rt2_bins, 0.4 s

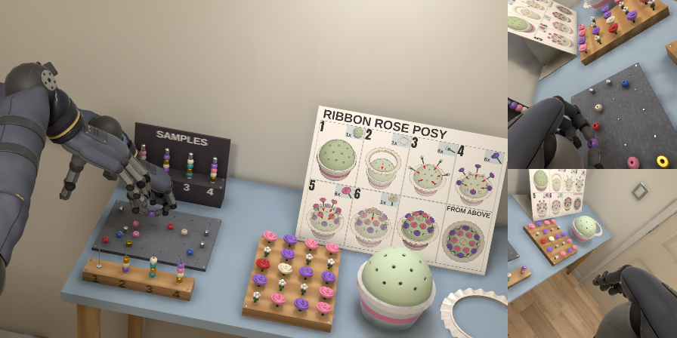R 502 -127 362, 0 0 -100, 100 0 0, 96, tips 15 -12 123, 21 106 124, 4 106 125, -13 107 122, -28 104 102. L 619 227 41, 0 0 -100, -100 8 0, 3, tips 18 -33 106, 18 -58 108, 7 -44 69, -10 -41 61, -21 -40 55. Camera 459 -1225 1162, 21 81 -56, 98 -17 11

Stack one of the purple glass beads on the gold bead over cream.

0 128 128 128 128 128 128 0 128 128 128 128 128 128 128 128 128 128 128 128 128 128 128 105 70 155 128 127 148 254 128 128 128 128 128 128 128 128 128 128 128 128 128 128 128
